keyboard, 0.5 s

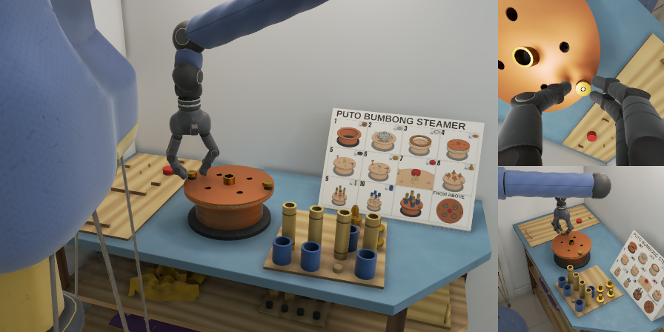R -155 557 1243, 1 100 -1, -98 1 -19, 33, tips 0 -28 177, 15 28 178, -15 27 178. Base. Camera 696, 0 40 92, 100 0 0

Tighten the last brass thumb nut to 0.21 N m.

> a2 w3 q52
